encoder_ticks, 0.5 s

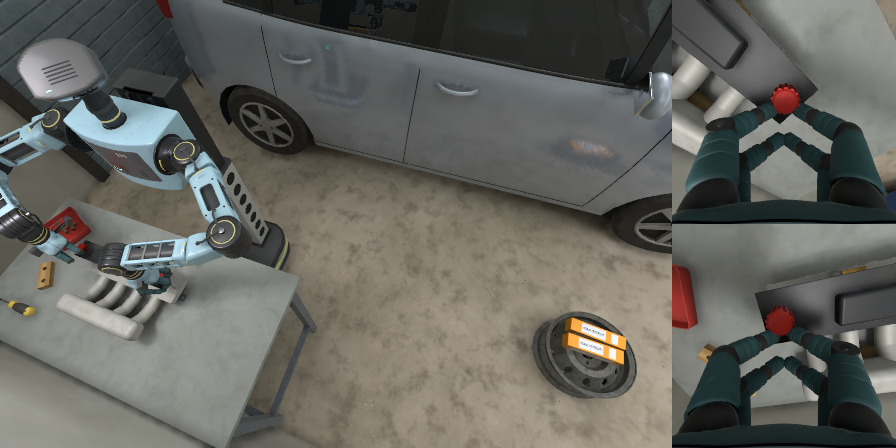R joints 76 55 -82 122 -99 91 168, 408 -173 971, 1 0 -100, 20 98 0, 7, tips 15 -12 130, 19 11 129, -19 7 127, -19 -7 127. L joints 84 55 -90 123 -97 88 -160, 405 178 970, 1 0 -100, -67 74 0, 14, tips 18 16 129, 19 -14 129, -19 -5 127, -19 6 127. Torso joints 741. Base. Camera 500 870 1950, -42 -21 -88, -33 94 -6
2917,2672,1118,3438,919,3084,3961,7,15,-12,130,19,11,129,-19,7,127,-19,-7,127,3003,2676,1023,3444,947,3044,224,14,18,16,129,19,-14,129,-19,-5,127,-19,6,127,741,0,0,2048

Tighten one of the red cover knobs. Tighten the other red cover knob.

2915,2678,1117,3456,925,3087,3972,26,17,-23,131,19,23,131,-19,23,131,-19,-23,131,3003,2676,1024,3458,951,3043,233,16,18,18,130,19,-16,130,-19,-8,127,-19,8,127,741,-1,0,2048
